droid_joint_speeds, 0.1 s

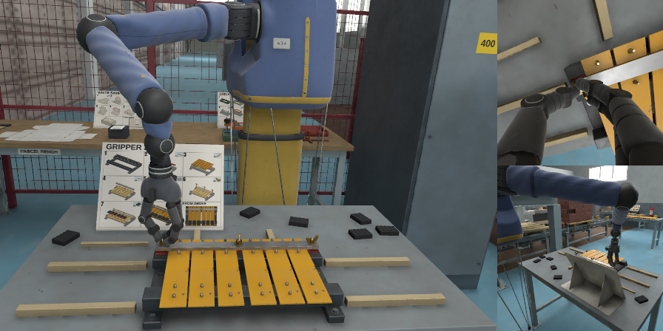R joints 77 59 -101 91 -68 -7 58, 726 -503 98, -1 0 -100, 46 89 0, 1, tips 0 -12 175, 15 1 175, -15 23 177. Torso joints 918. Base. Camera 1698 -451 607, -94 17 -30, 17 98 5

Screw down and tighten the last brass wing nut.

[0.03, 0.00, -0.04, -0.04, 0.02, 0.10, -0.60, 1.00, 0.000, -0.114, 0.077, 0.000, 0.030, 0.020, 0.000, 0.151, 0.098, 0.000, 0.000, 0.000, 0.00]
